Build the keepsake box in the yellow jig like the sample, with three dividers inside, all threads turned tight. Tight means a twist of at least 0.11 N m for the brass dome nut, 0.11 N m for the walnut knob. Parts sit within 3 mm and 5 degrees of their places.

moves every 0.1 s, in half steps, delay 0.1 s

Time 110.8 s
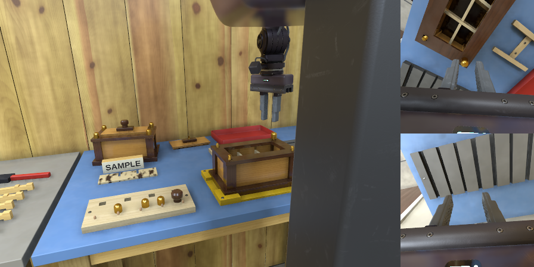C517 R614551445499600500486500599048e655444395 L548548430500600500433500574026e480451417

L397530440e412514484
L401532441500498500500e411510478
L403532441500498500500
L403532441498498500500e408522460
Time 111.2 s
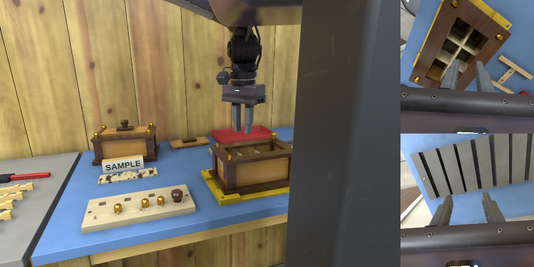C517 R613550445500600500485500599048e654443395 L526554418500600500431500573026e459453414

L401534441498496500500
L399534442
L399532442500498500500
L401532441e420500430
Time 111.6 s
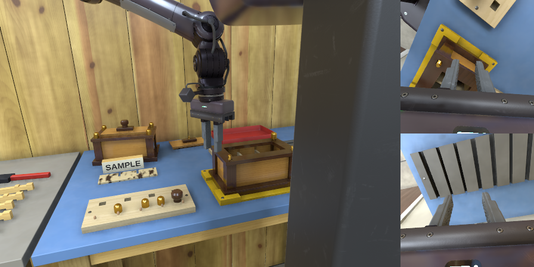C517 R614551445499600500486500599048e655443395 L504561405500600500430501571026e438457403

L403532441500498500500e419502416
L403532443500496500500e415514390
L406532445e423516375
L408532446500498500500e440502380
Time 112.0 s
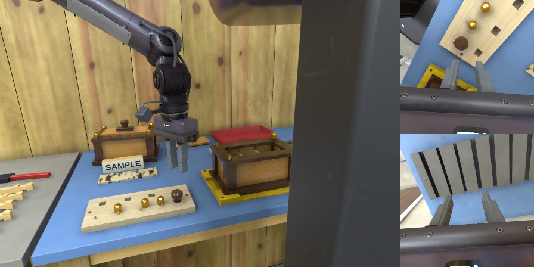C517 R614551445499600500486500599048e654443395 L482569392501600500428501570026e419459383

L424530456e463494409
L453526471500498500500e481500444
L478516487e494504475
L493506497
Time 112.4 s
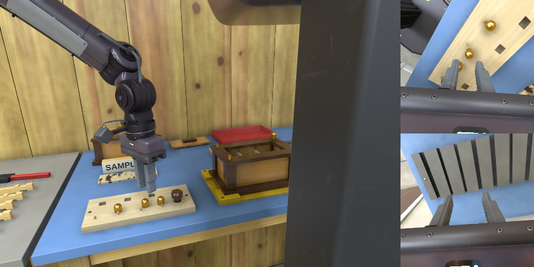C517 R613550445500600500486500599048e654444395 L466575383501600500427501569026e410459362

L500500498
hold
hold
hold
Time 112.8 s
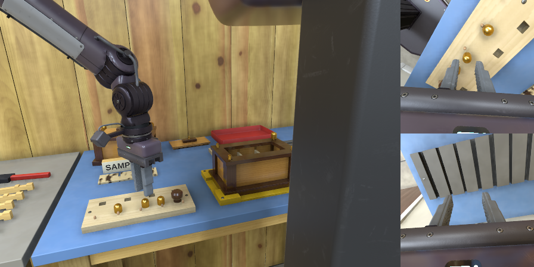C517 R614551445499600500486500599048e654443395 L465576383501600499427501568026e410459360

hold
L502500498
hold
hold
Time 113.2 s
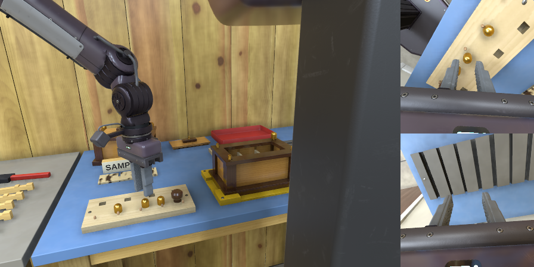C517 R614550445500600500486500599048e654443395 L465576382501600499427501568026e410459360

hold
L500514498502500502500
L500530498
L498536498
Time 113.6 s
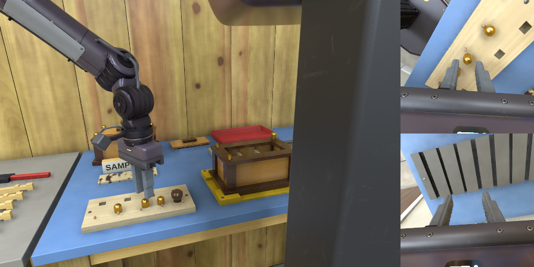C517 R614550445500600500486500599048e654443395 L466579382500600500427500568026e410460361

L498532498500502500474
L500520498
hold
hold
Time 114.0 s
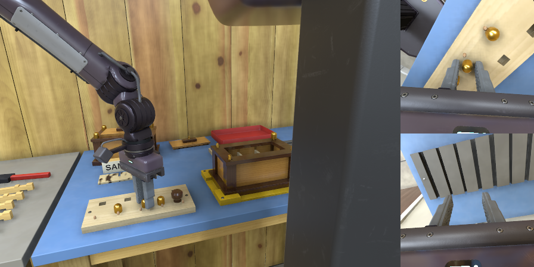C517 R614551445500600500486500599048e654443395 L465585383500600500428500569018e412463364

hold
hold
L500498500
L500494500
L500488498
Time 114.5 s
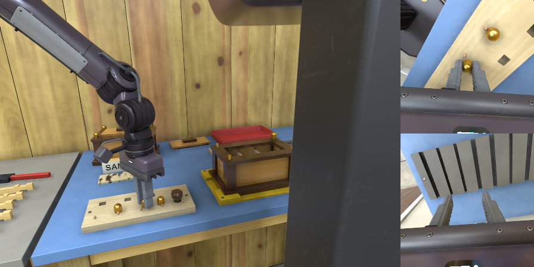C517 R614550445500600500486500599048e654443395 L465584383500600500428500569016e412463364

L500484498
L500482498
L499466496
L502446498
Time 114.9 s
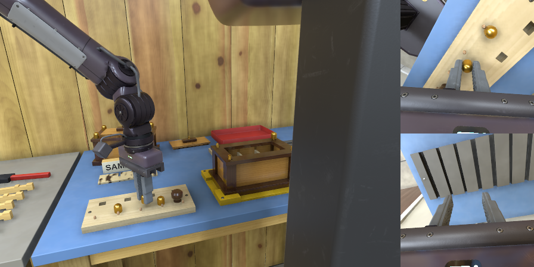C517 R614550445500600500486500599048e654443395 L465581383500600500428500569016e411462362

L506424499
L516412501
L553428514e510494547
L591452525e537518615
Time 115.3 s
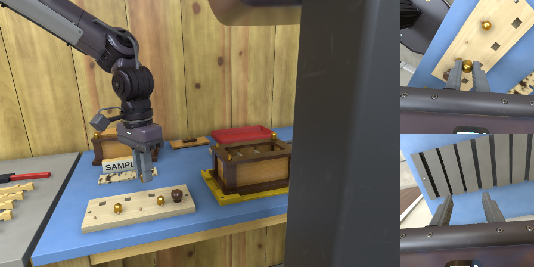C517 R614550445500600500486500599048e654443395 L467566383500600501427500569016e408456356

L611476534e567534647
L620490537e589540645
L623494532e605538631
L622492528e619520618
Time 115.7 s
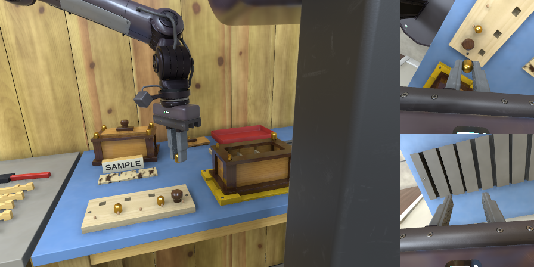C517 R614551446500600500486500599048e654443396 L490559390500600500428500569016e421462384

L620492529e629494606
L621492531e632482588
L621492531e628482566
L619494533e628480548
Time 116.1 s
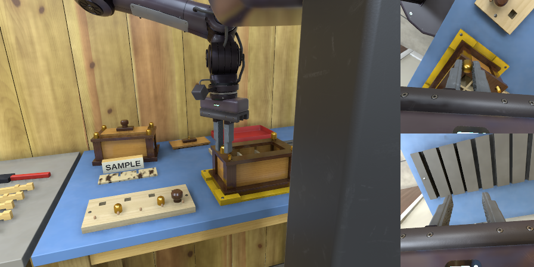C517 R614550445499600500486500599048e655443395 L517558398499600500427499569016e450463408

L617494533e619488531
L617494531502500498500e612500516
L612496530e608506504
L604498527e597508496
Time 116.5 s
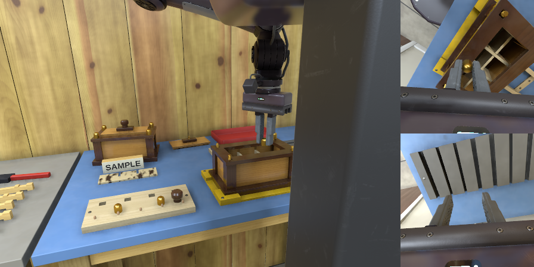C517 R614551445499600500486500599048e654443395 L544557406499600500427499569016e477461416

L572506518e570510493
L538512510e541510493
L511510504e518504497
hold
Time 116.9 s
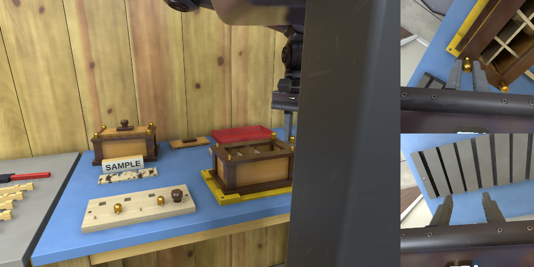C517 R614551445499600500486500599048e654443395 L561558411500600500427499569016e493462415

L495498497
hold
hold
hold
